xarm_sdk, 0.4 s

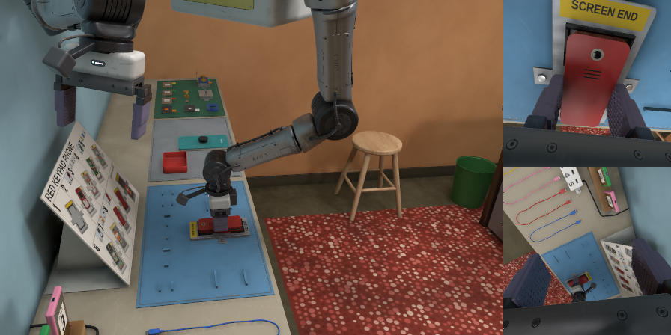R 527 168 517, 19 -3 -98, 52 -84 13, 94. L 89 2 36, -5 -2 -100, -70 -71 5, 52. Base. Camera 879 695 771, -71 -52 -48, -60 80 2
right.set_servo_cartesian([527.0, 167.8, 516.7, 172.4, -8.5, 33.1])
right.set_gripper_position(850)
left.set_servo_cartesian([89.1, 2.4, 35.7, 177.1, 1.6, -44.5])
left.set_gripper_position(466)
base.move(0.0, 0.0, 0.0)

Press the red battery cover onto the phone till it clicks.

left.set_servo_cartesian([85.3, 2.1, 35.5, 177.3, 1.3, -44.5])
left.set_gripper_position(435)
base.move(-0.1, -0.1, 0.0)
